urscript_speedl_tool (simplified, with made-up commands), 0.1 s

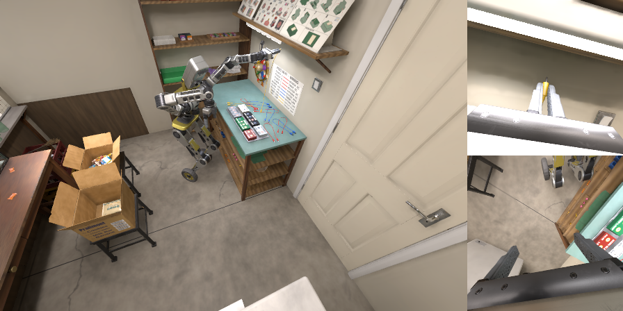R -144 772 1042, 0 100 0, 40 0 92, 110. L 364 481 1585, 91 -13 38, 38 -1 -92, 11. Base. Camera 1882, 2 73 68, 100 -2 0

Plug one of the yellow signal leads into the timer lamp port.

right: speedl(in_tool([0.000, 0.000, 0.000, 0.00, 0.00, 0.00]), a=5)
right: rq_move(0)
left: speedl(in_tool([0.000, 0.000, 0.000, 0.00, 0.00, 0.00]), a=5)
left: rq_move(255)
set_base([0.000, 0.000, 0.00])
